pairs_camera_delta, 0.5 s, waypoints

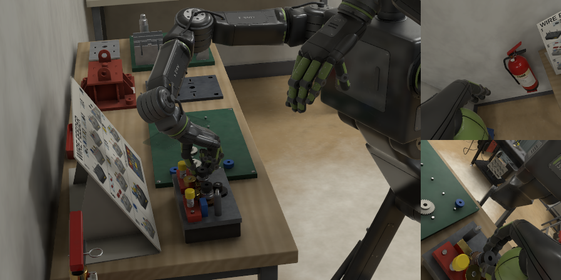R -21 68 1561, 4 89 45, 88 -25 40, 16, tips 17 32 124, 24 63 125, 6 64 125, -10 41 59, -21 40 53. L 188 -82 1166, 4 88 47, 85 -28 45, 96, tips 15 12 123, 21 -106 124, 4 -106 125, -13 -107 122, -28 -104 102. Base. Camera 1766, -4 -88 -47

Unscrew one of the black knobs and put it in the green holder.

R: position x=+0 y=+0 z=-3 rotation rx=-2.2 ry=-59.0 rz=-31.0 grip=-15 thumb thumb_x=-1 thumb_y=+15 thumb_z=-6 index index_x=-1 index_y=-7 index_z=-2 middle middle_x=-1 middle_y=-9 middle_z=-3 ring ring_x=+0 ring_y=+1 ring_z=-2 little little_x=+0 little_y=+1 little_z=-1 | L: position x=+1 y=+1 z=+0 rotation rx=+0.1 ry=+0.0 rz=+0.0 | base forward=+0 left=+0 turn_left=+0.0
